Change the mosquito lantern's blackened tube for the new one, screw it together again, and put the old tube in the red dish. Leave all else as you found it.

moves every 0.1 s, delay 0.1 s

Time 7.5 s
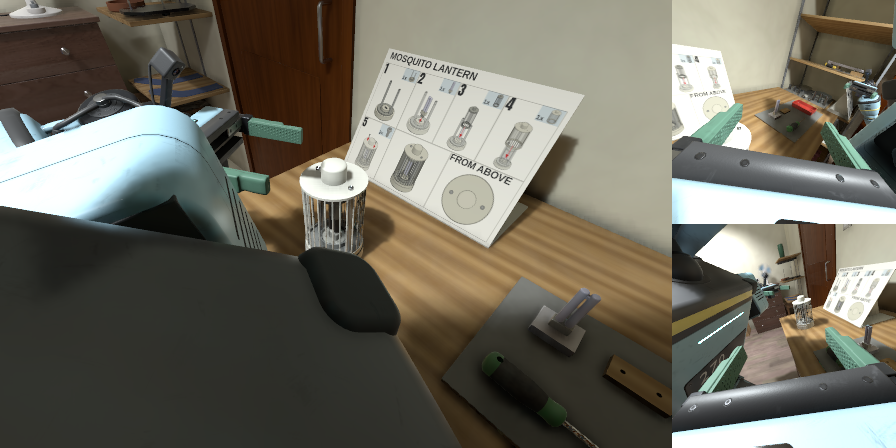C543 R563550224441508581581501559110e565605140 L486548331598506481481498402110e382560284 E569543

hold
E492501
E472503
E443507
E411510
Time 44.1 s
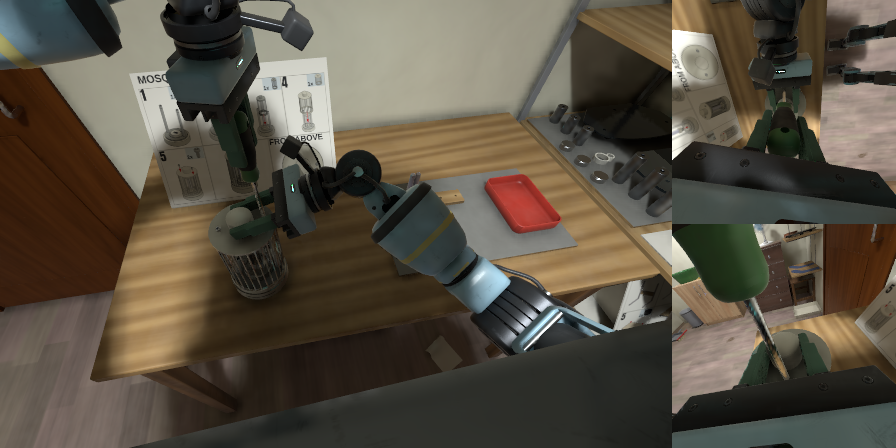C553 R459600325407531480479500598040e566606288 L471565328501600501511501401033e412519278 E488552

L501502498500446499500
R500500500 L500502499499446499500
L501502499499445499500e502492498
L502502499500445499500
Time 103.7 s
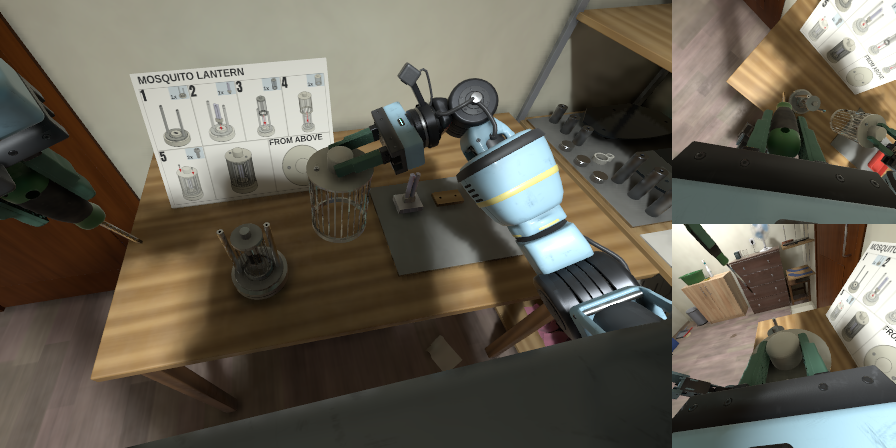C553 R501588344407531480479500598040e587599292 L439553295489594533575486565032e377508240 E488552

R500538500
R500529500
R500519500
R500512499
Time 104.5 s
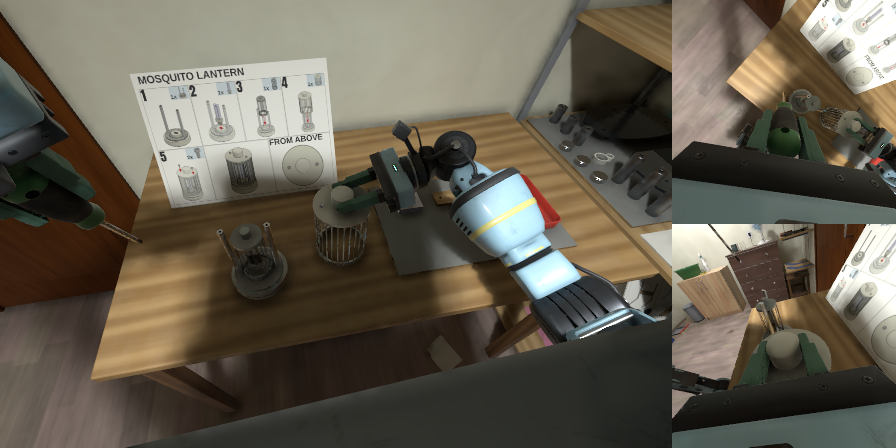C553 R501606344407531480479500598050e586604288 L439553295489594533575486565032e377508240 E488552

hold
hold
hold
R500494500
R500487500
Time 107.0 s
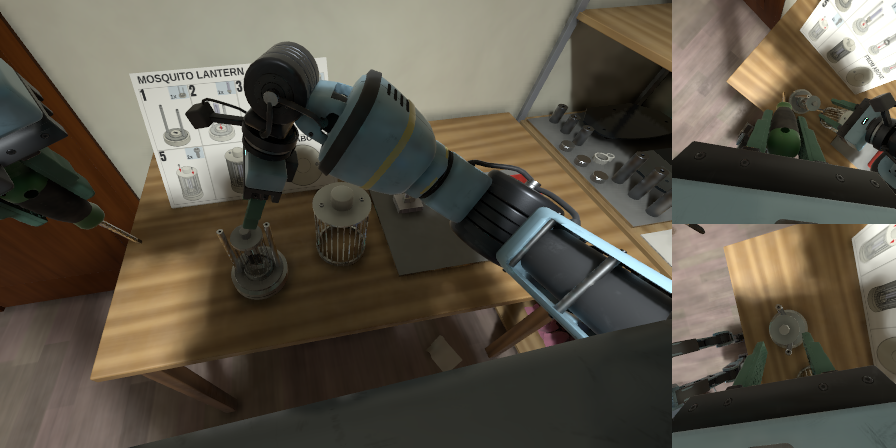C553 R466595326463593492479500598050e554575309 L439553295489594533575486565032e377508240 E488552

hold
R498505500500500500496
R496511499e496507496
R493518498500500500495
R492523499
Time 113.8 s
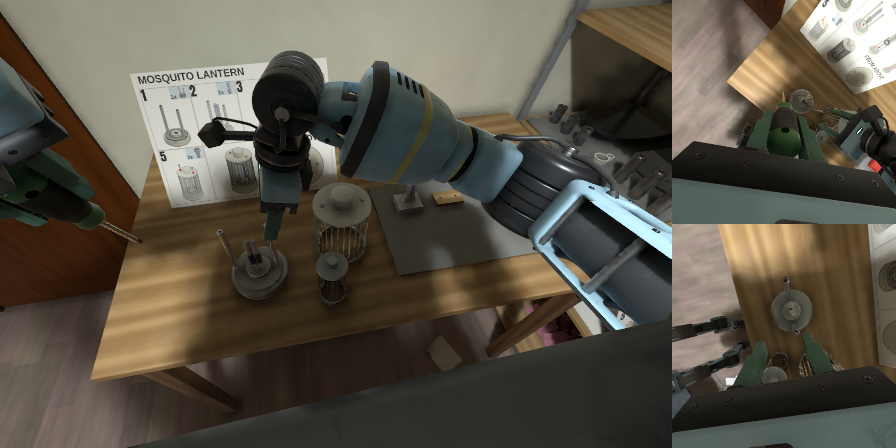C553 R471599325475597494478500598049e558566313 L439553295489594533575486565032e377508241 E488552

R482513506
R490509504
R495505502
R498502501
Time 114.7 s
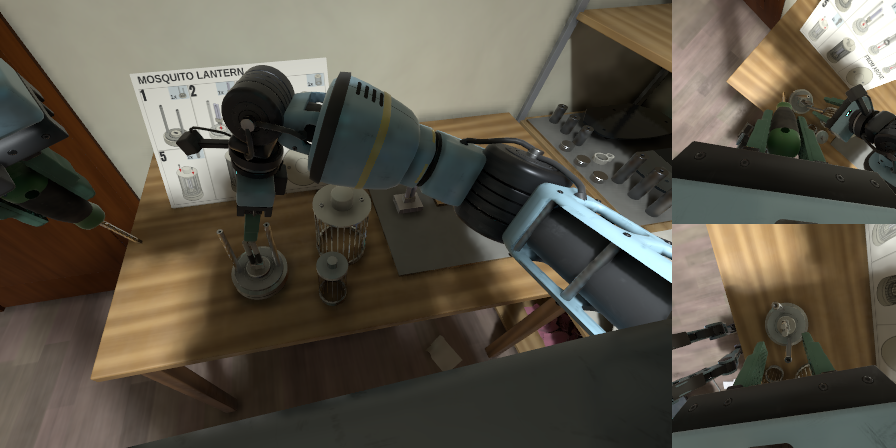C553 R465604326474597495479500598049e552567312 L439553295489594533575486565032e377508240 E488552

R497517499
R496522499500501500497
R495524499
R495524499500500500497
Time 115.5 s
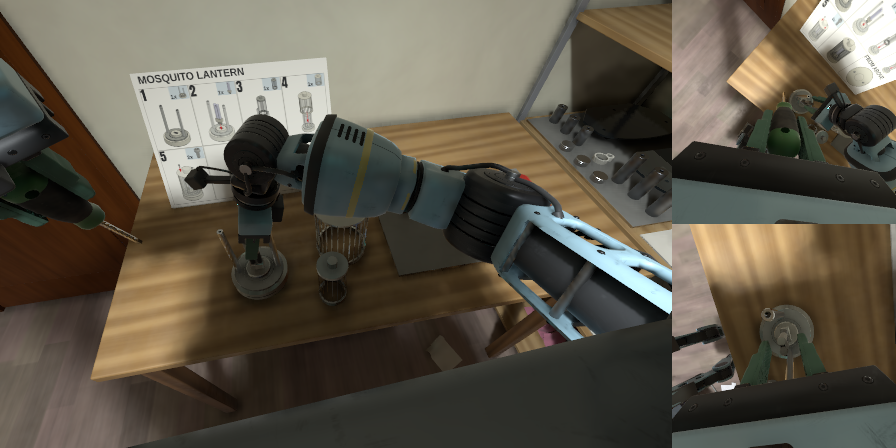C553 R461620326475597494479500598037e549574309 L439553295489594533575486565032e377508240 E488552

hold
R500501500501500500497
hold
R500500500500500500497
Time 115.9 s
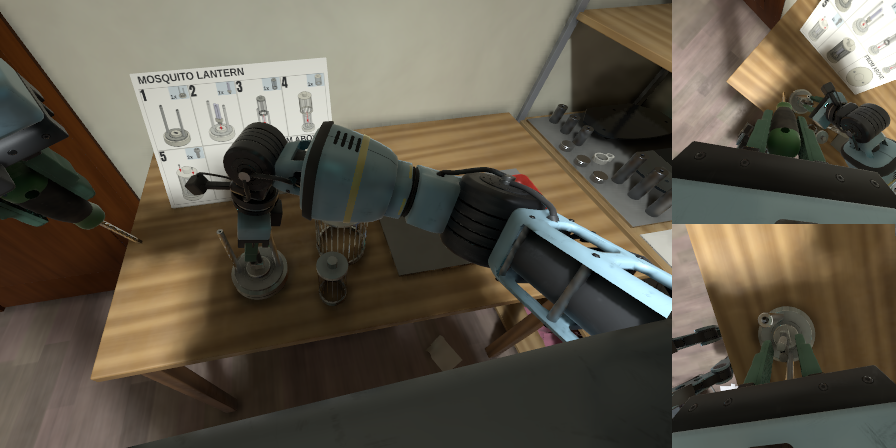C553 R461622326475597495479500598031e549575309 L439553295489594533575486565032e377508240 E488552

hold
R500500500500500500497
hold
R500500500500500500497
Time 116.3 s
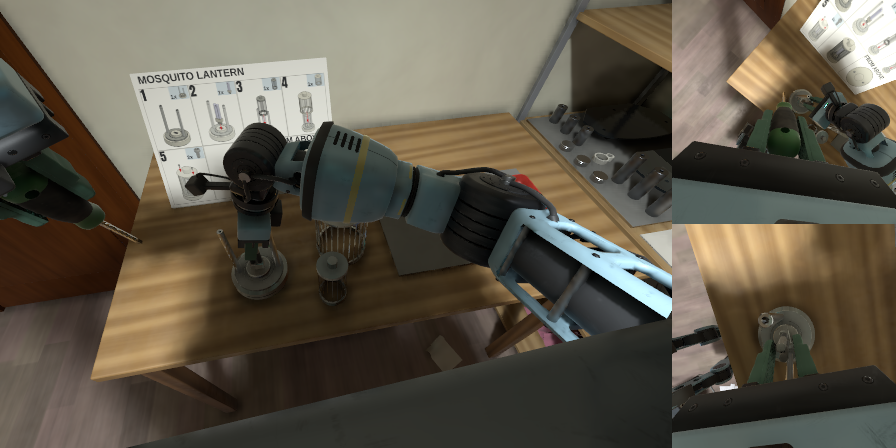C553 R461622326475597495479500598025e549575309 L439553295489594533575486565032e377508240 E488552

hold
R500500500500500500497
hold
R500500500500500500497
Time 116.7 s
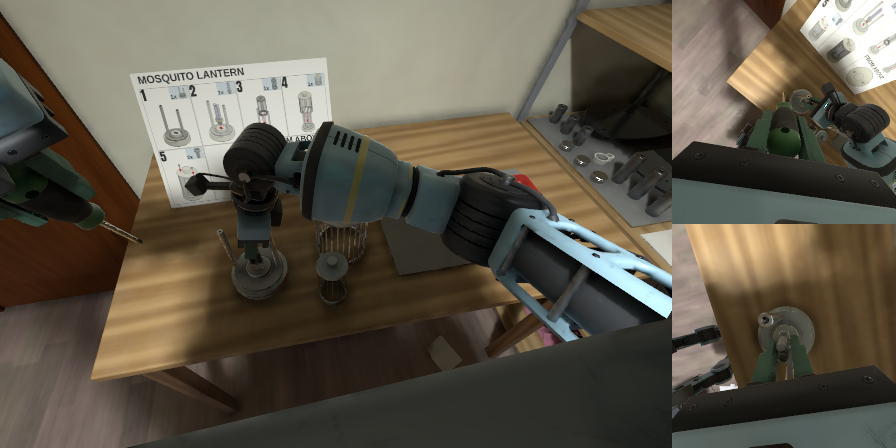C553 R461622326475597495479500598019e549575309 L439553295489594533575486565032e377508240 E488552

hold
R500500500500500500497
hold
R500500500500500500497
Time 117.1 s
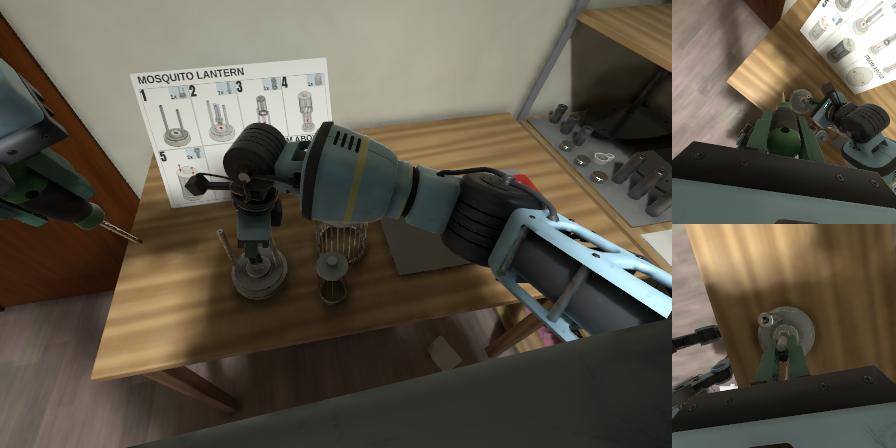C553 R461622326475597495479500598013e549575309 L439553295489594533575486565032e377508240 E488552

hold
R500500500500500500497
hold
hold
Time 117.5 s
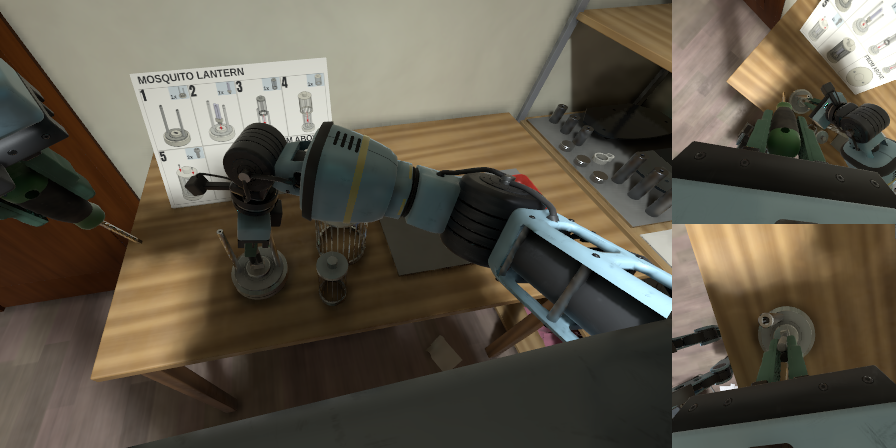C553 R461622326475597495479500598010e549575309 L439553295489594533575486565032e377508240 E488552

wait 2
R500497500
R500494500
R500490500
R500485500
R500477500
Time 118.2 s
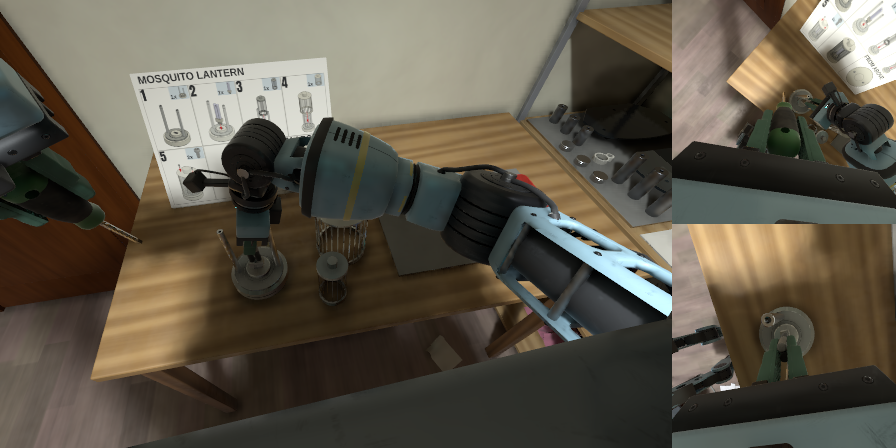C553 R461619326475597495479500598010e549573309 L439553295489594533575486565032e377508240 E488552

R500469500
R500462500
R500458500
R500457499
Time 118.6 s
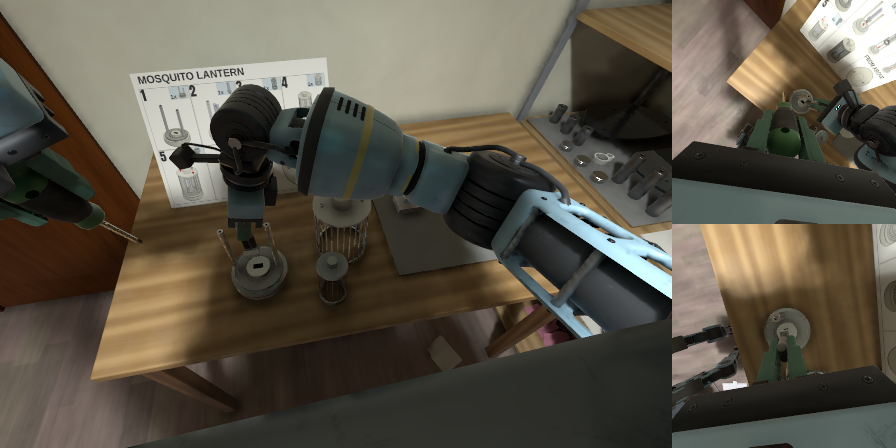C553 R461604326475597495479500598010e548565312 L439553295489594533575486565032e377508240 E488552

R500456499
R500456500
R503461501500501501500
R513469504500503502500
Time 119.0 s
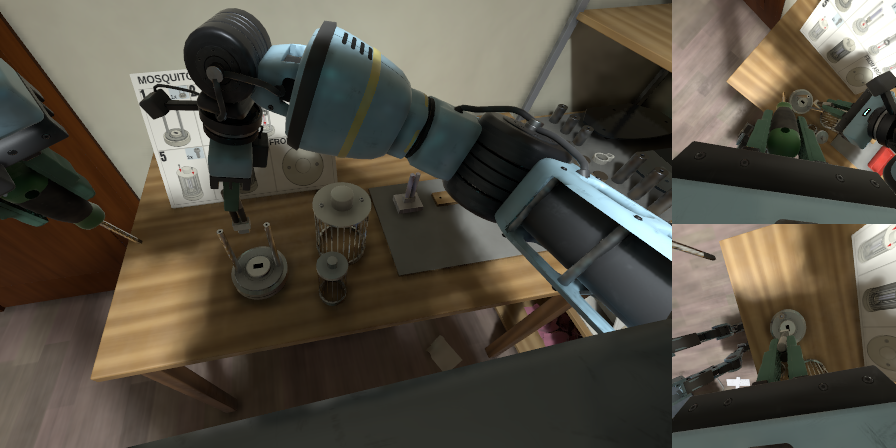C553 R461585326475597495479500598010e547555314 L439553295489594533575486565032e377508240 E488552

R524480508500504503500
R536491512501506504500e537508504
R544499514502508506500e547516502
R548502516502509506500
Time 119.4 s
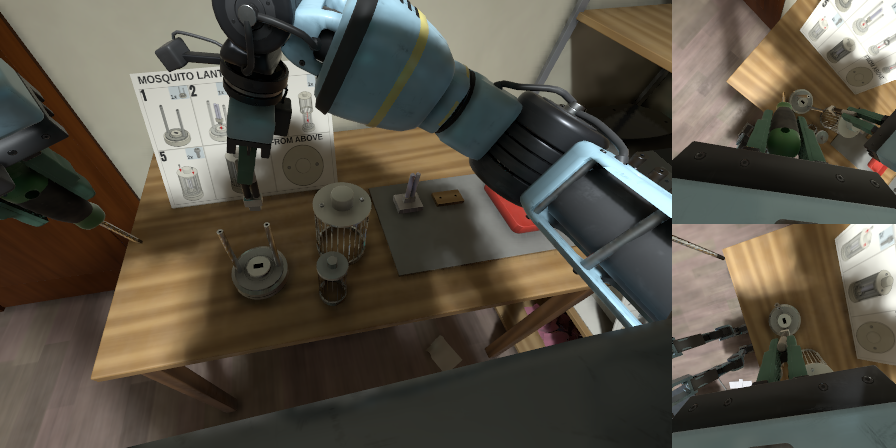C553 R474577330469595499487497599010e563557316 L439553295489594533575486565032e377508240 E488552

R549503516501509506500
R548503515501509506500
R548503515502509506500
R548502516502509506500
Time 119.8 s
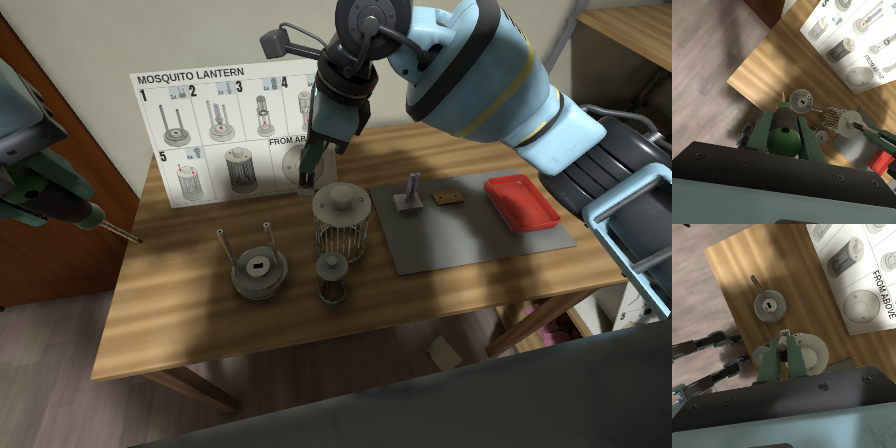C553 R495579337460592506502494600010e586562312 L439553295489594533575486565032e377508240 E488552

R548502516501509505500
R548503516501509505500
R548503516502508506500
R549502516502508506500
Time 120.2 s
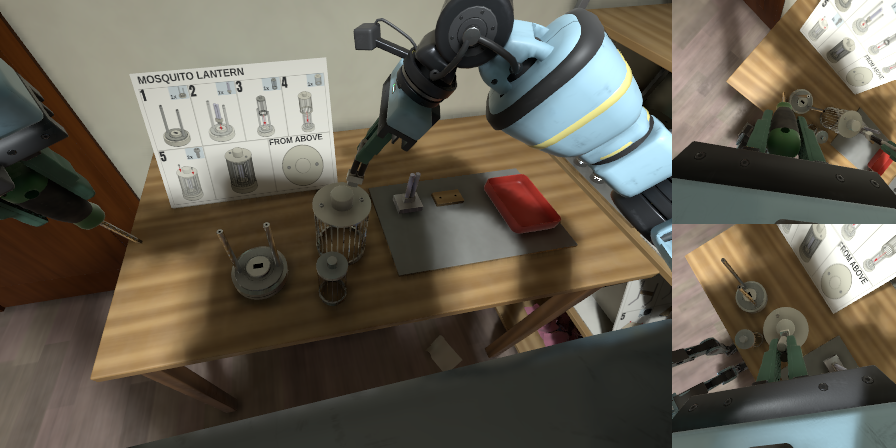C553 R517580345454588514516493598010e606565304 L439553295489594533575486565032e377508240 E488552

R549502516502509506500
R549502516502509506500
R549502516502509506500
R548502516502509506500
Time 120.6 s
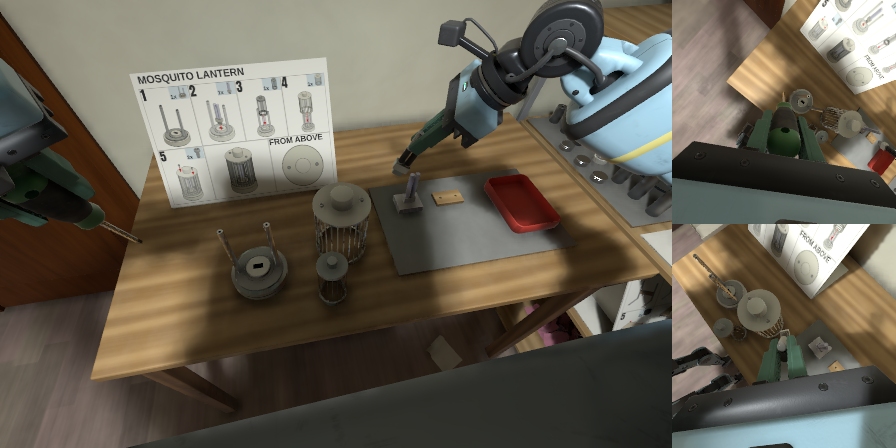C553 R538581352448582523530492595010e623565292 L439553295489594533575486565032e377508240 E488552

R549502516502509506500
R549502516502509506500
R549503516502509506500
R548507515501509506500
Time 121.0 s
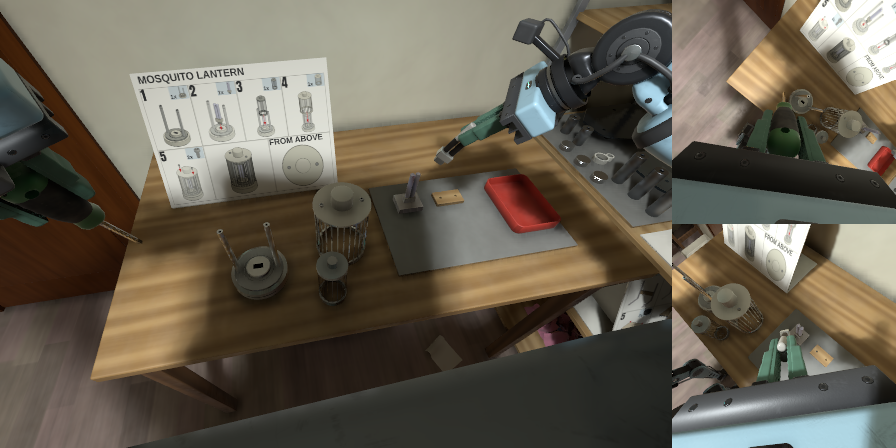C553 R560582360445576533543493590010e634562280 L439553295489594533575486565032e377508240 E488552

R546512514501508505500
R542520514502507504500
R540526513502507504500
R539530512501507504500
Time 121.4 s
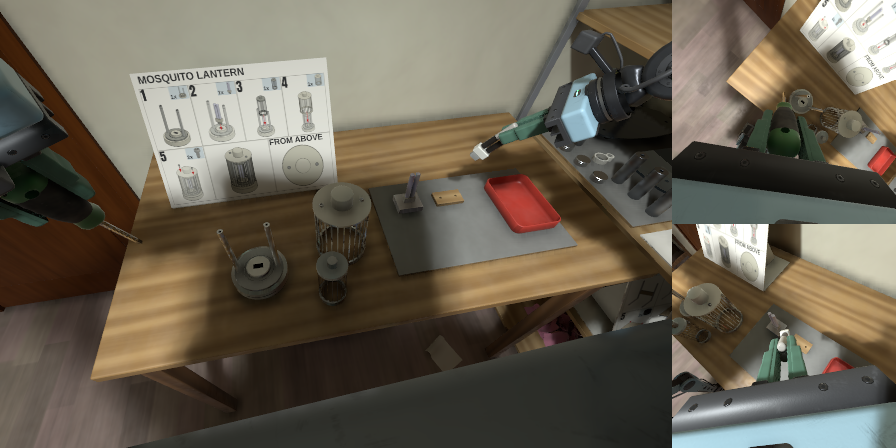C553 R579589366443571541554495584010e639560272 L439553295489594533575486565032e377508240 E488552

R538531512501506504500
R538533512502506504500
R537533511502506504500
R536531511501506504500
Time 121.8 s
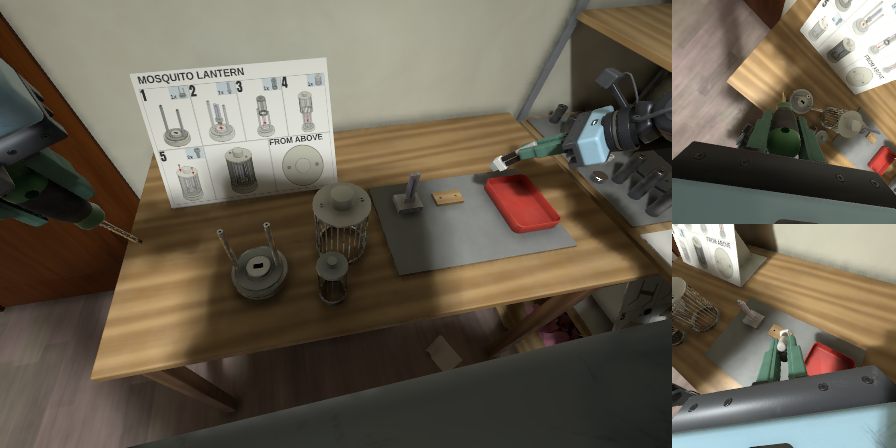C553 R596603372443567547562497579010e639564270 L439553295489594533575486565032e377508240 E488552

R533528511501506503500
R524521508501505502500
R515513504
R508507502500501500500
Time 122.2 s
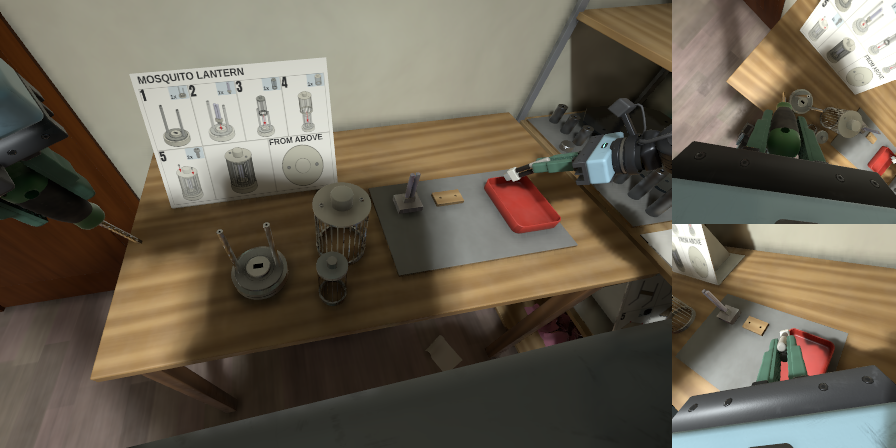C553 R609613376443563553568499574010e637570271 L439553295489594533575486565032e377508240 E488552

R504502501500501500500
hold
R500500500
hold
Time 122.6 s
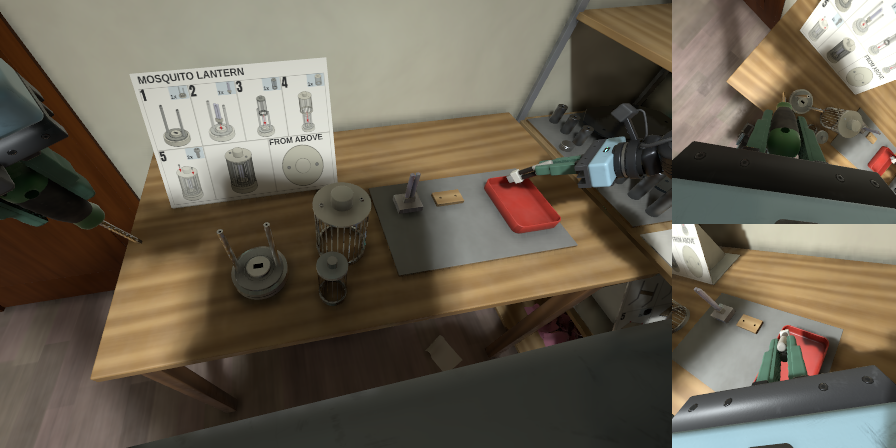C553 R610614377444563553568499573010e637570271 L439553295489594533575486565032e377508240 E488552

hold
R499505499
R499510499
R499517498500500501500
R498522497500499501500
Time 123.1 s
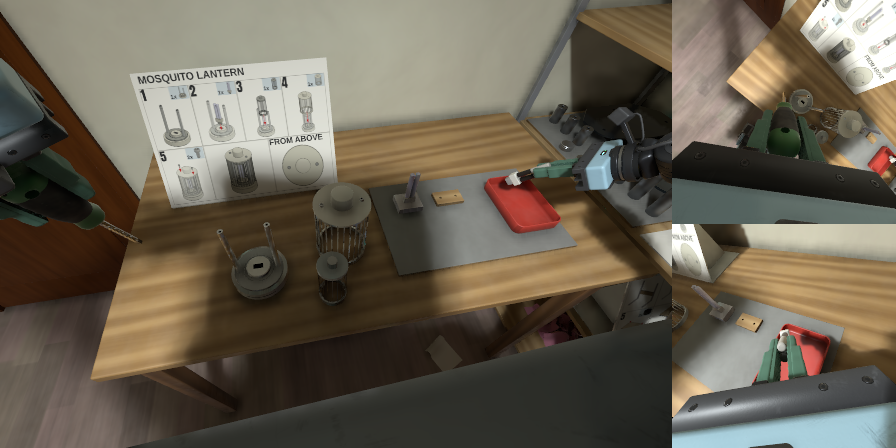C553 R610617376444563553568499573010e636572271 L439553295489594533575486565032e377508240 E488552

R498522497
R499518499
R499511500
R500505500
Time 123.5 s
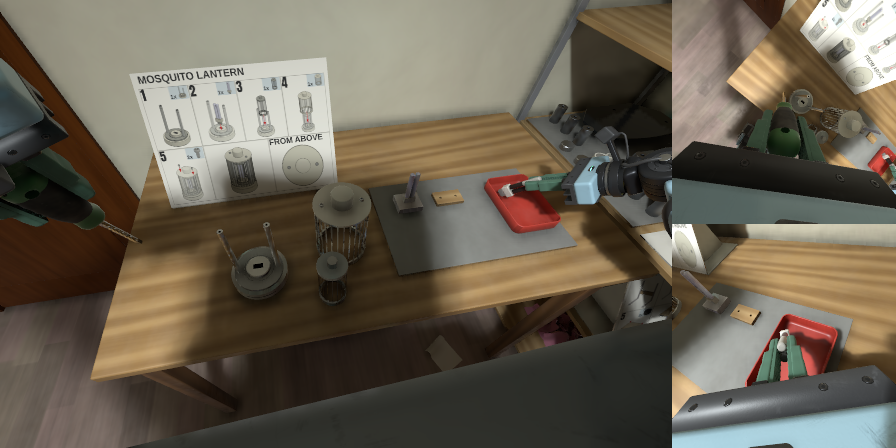C553 R609626375443563553568500574010e634576271 L439553295489594533575486565032e377508240 E488552

hold
R500501500
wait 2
R501503498499500499500
R503505497497500497500
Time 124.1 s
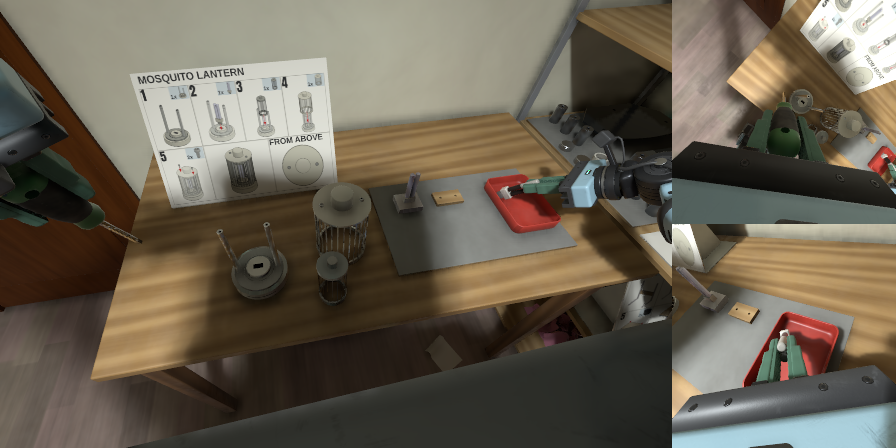C553 R610627375443563553568500574010e634576271 L439553295489594533575486565032e377508241 E488552

R506509494495500495500
R508513492493500493500
R509515492492500492500
R508514492492500492500
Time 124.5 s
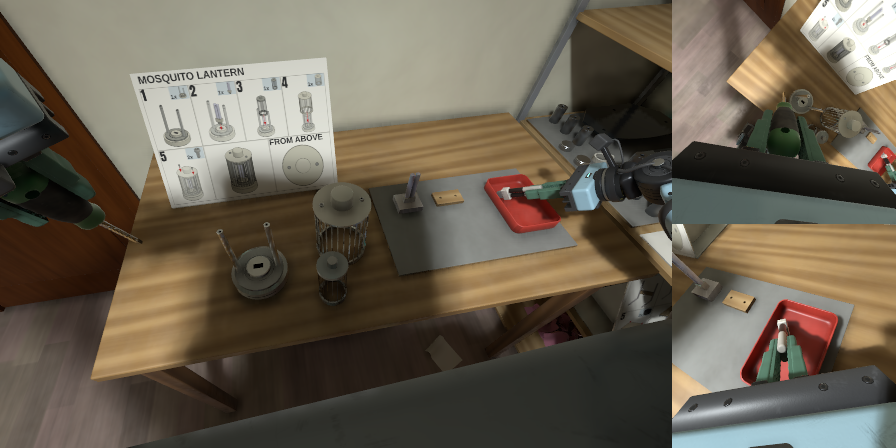C553 R613631373449572547568500574011e634574272 L439553295489594533575486565032e377508241 E488552

R507515493492500492500
R507515494492500491500
R505515495491500491509
R505516495491500491500
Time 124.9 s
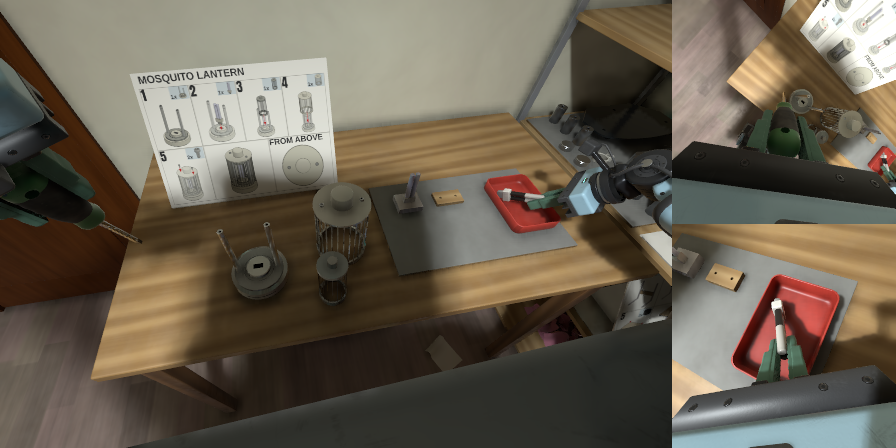C553 R616637370458583538568500573011e633573274 L439553295489594533575486565032e377508241 E488552

R503512497493500493500
R502507498496500495512
hold
R500500500499500499500
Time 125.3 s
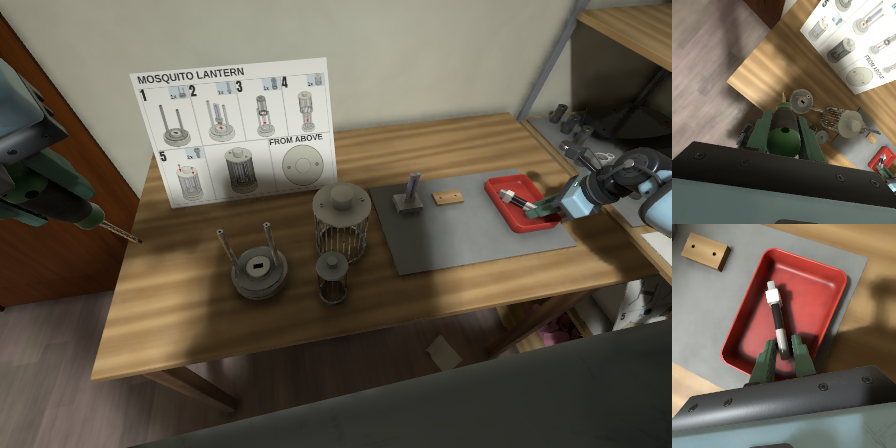C553 R617641369465588532568500574023e632573276 L439553295489594533575486565032e377508240 E488552

hold
hold
hold
R500493500
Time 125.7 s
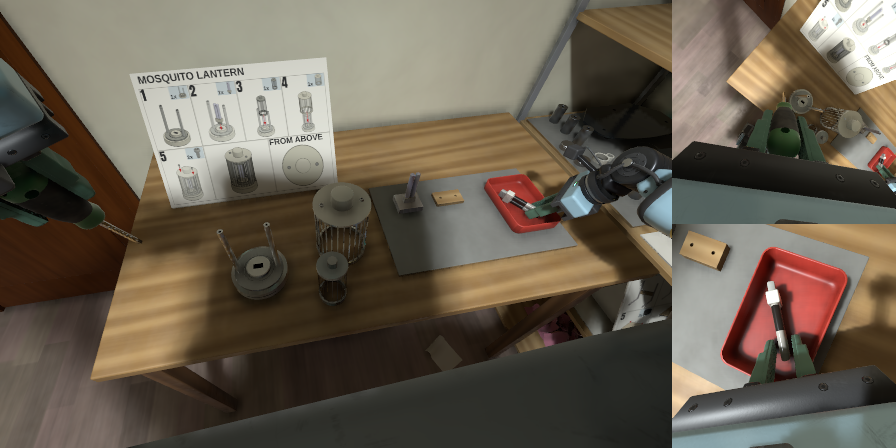C553 R617641369466588532568500573023e632573277 L439553295489594533575486565032e377508240 E488552

R499485500
R497475500500498500500
R492468501500496500506
R481468503499492499500
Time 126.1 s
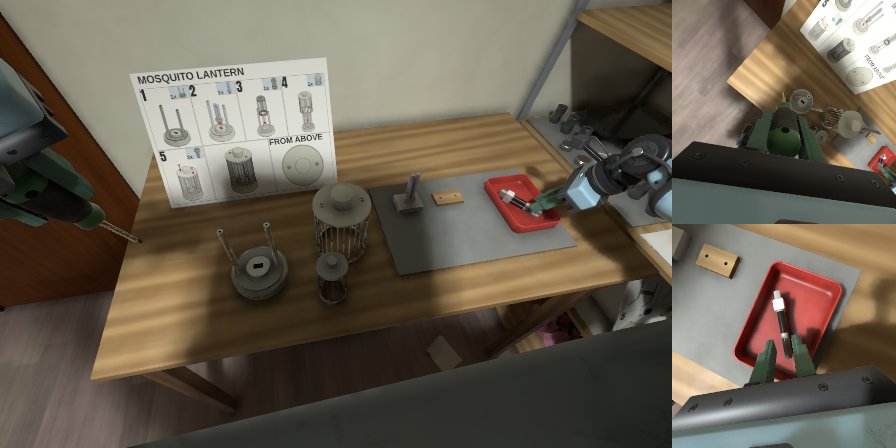C553 R615631369465588531566500575024e634569276 L439553295489594533575486565032e377508240 E488552

R469473503499487497510
R462476504499484496500
R459477505498483496506
R458478505498483496500
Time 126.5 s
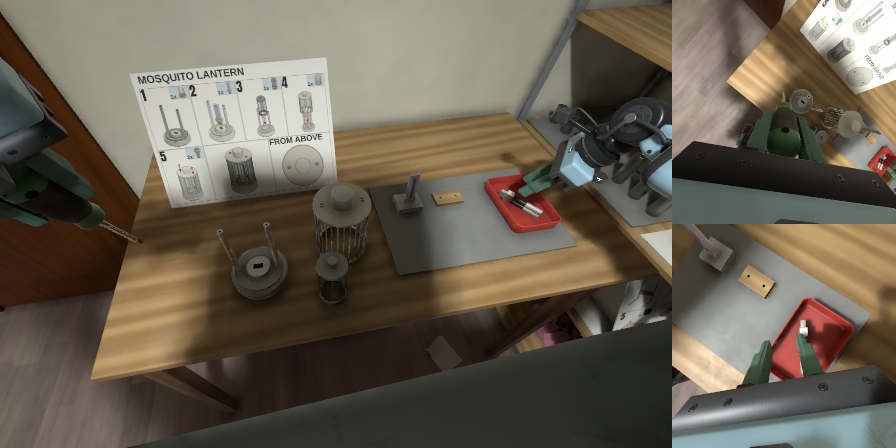C553 R599620370464591521547498588040e630568282 L439553295489594533575486565032e377508241 E488552

R458478505499482496506
R458478505499482496500
R459478505499482496504
R459481505499483496500
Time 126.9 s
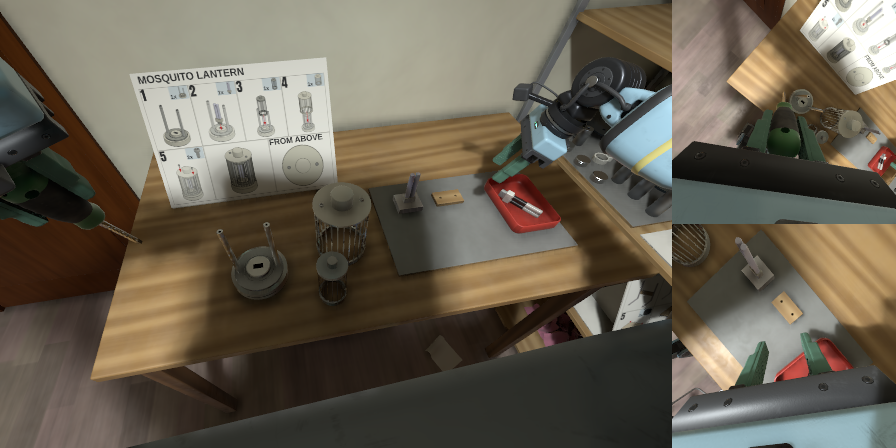C553 R581610372466593510521497598050e621567293 L439553295489594533575486565032e377508240 E488552

R458485505498484496500
R458493505498485496500
R458499505499486496500
R459503505499487497500
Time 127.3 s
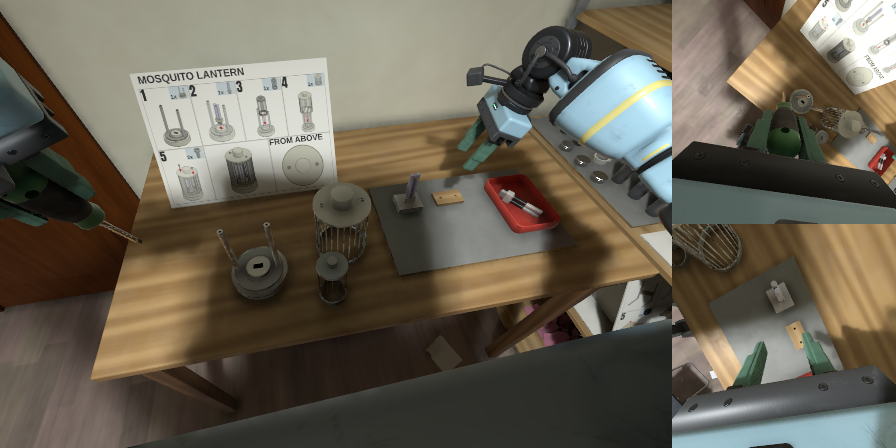C553 R562606374470596501498499600050e607565303 L439553295489594533575486565032e377508240 E488552

R462504505499487497500
R472503504500491498500
R483502503500495499500
R492501501500497499500
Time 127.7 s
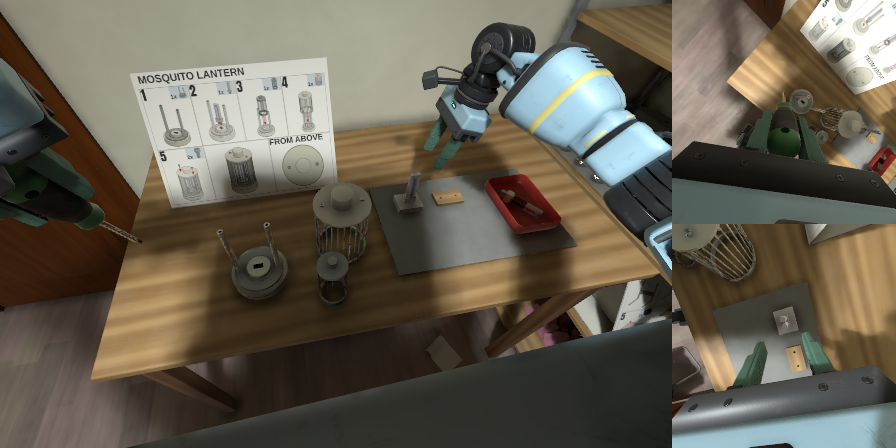C553 R550607376474596496483500599050e596565309 L439553295489594533575486565032e377508240 E488552

R496501500
hold
hold
hold
R499504500500500500497
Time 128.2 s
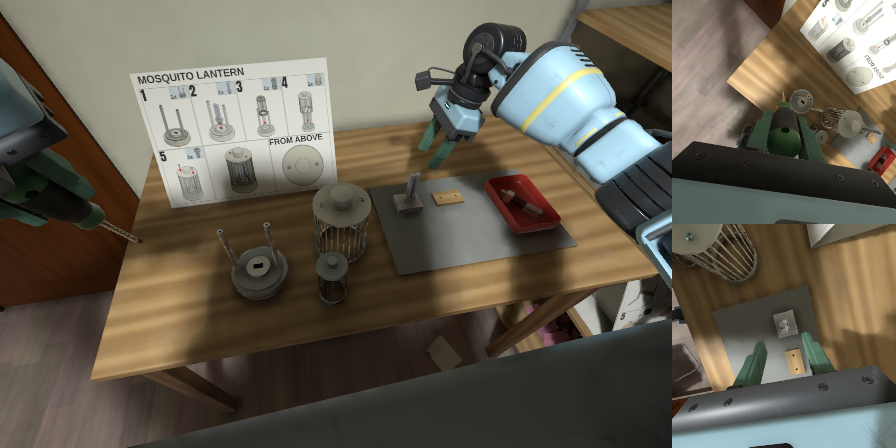C553 R549607376474597495482500598050e595565309 L439553295489594533575486565032e377508240 E488552

R498509500
R495517499500499500497
R493522499500498500500
R493524499500498500497
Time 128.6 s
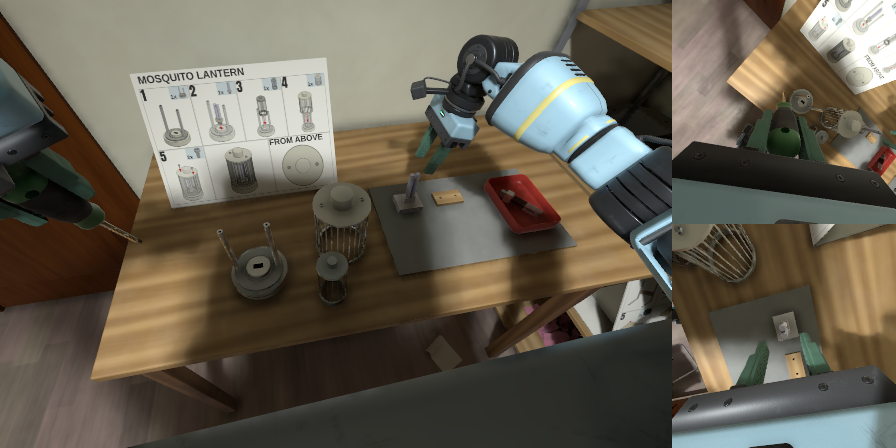C553 R547614375474597495480500598044e593567309 L439553295489594533575486565032e377508240 E488552

R494523499
R495521498500500500497
R495517499
R497512499500500500497
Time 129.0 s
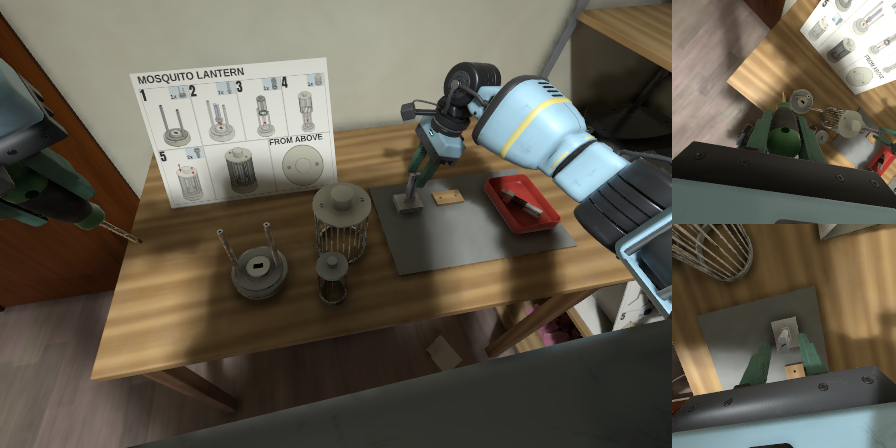C553 R544623375474597495480500598038e591571308 L439553295489594533575486565032e377508240 E488552

R498507500
R499503500500500500497
R500501500
R500500500500500500497
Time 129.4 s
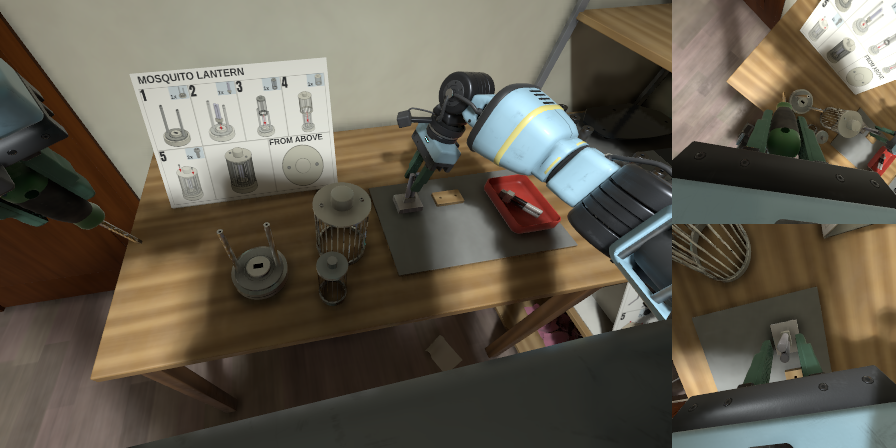C553 R544626375474597494479500598032e591572308 L439553295489594533575486565032e377508240 E488552

hold
R500500500501500500497
hold
R501500500500500500497
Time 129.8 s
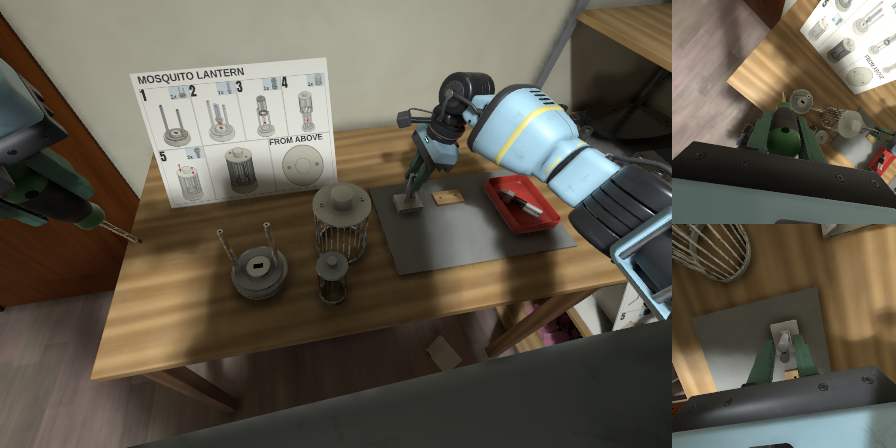C553 R544626375474597495479500598026e591572308 L439553295489594533575486565032e377508240 E488552

hold
R500500500500500500497
hold
R500500500500500500497
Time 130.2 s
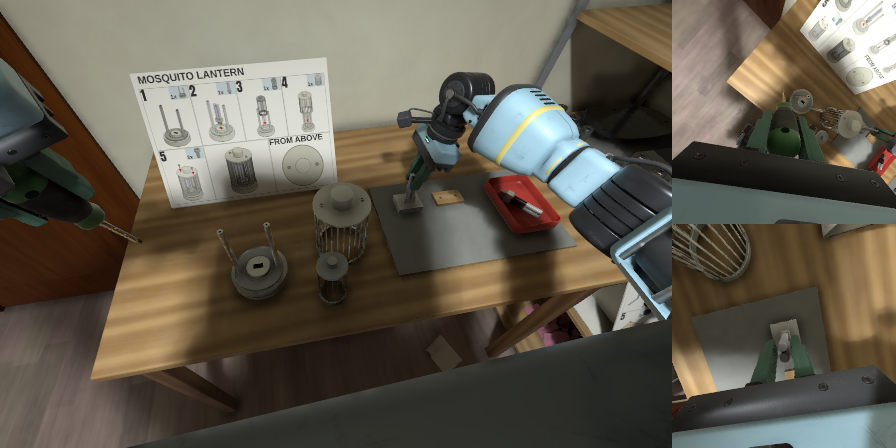C553 R544625375474597495479500598020e591572308 L439553295489594533575486565032e377508240 E488552

hold
R500500500500500500497
hold
R500500500500500500497
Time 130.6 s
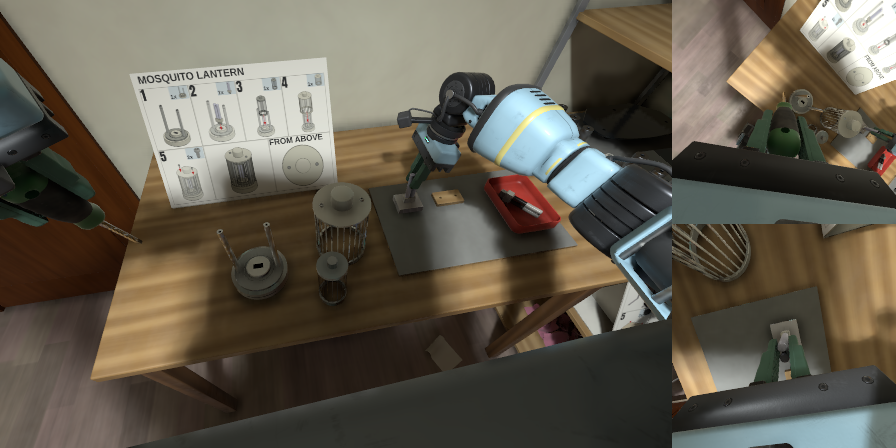C553 R544626375474597495479500598014e591572308 L439553295489594533575486565032e377508240 E488552

hold
R500500500500500500497
hold
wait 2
R500497500
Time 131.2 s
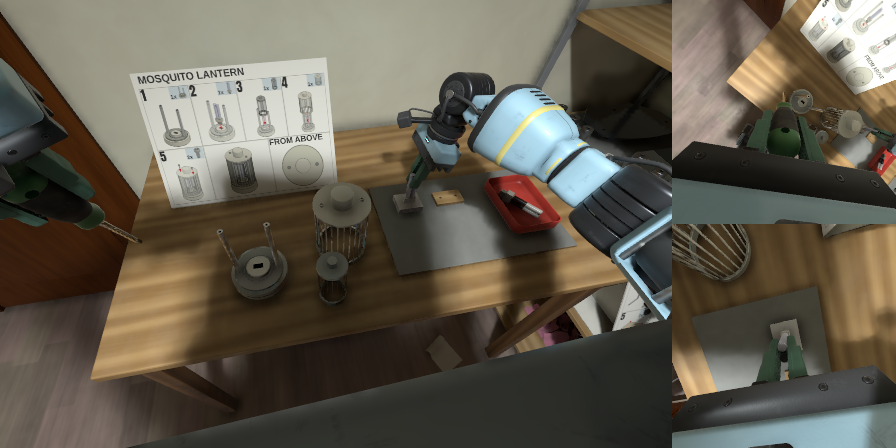C553 R544626375474597495479500598010e591572308 L439553295489594533575486565032e377508240 E488552

R500493500
R500487500
R500482500
R500473500
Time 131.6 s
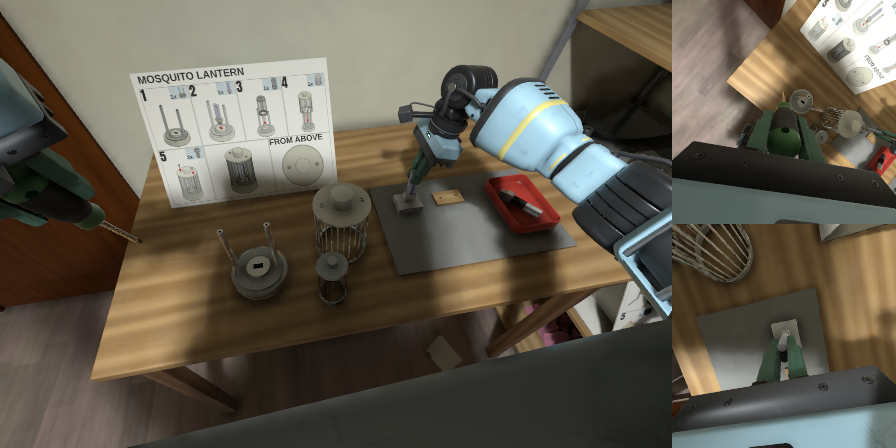C553 R544620375474597495480500598010e592570309 L439553295489594533575486565032e377508240 E488552

R499464499
R496456498
R493454496
R484457491
